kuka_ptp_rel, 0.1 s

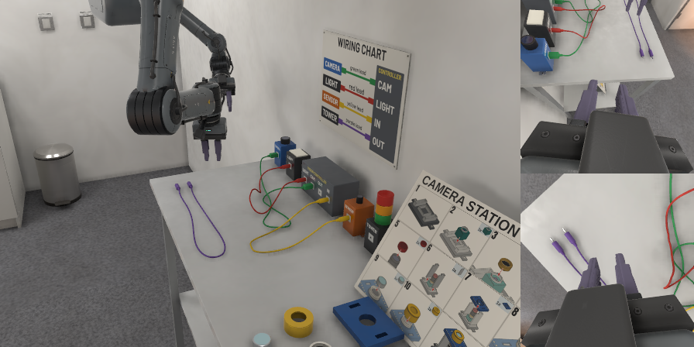R joints -22 28 -42 121 -22 -72 10, 180 -68 128, 11 19 -98, 88 -47 1, 26. L joints 52 58 -95 88 -44 37 7, 334 215 182, -25 -78 -57, -95 31 0, 30. Torso joints 693. Base. Camera -268 -1335 685, 39 82 -42, 90 -44 -1

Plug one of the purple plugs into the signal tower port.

R: PTP_REL {A1 2.73, A2 -0.56, A3 -4.82, A4 -1.92, A5 -0.24, A6 -0.01, A7 -2.65}
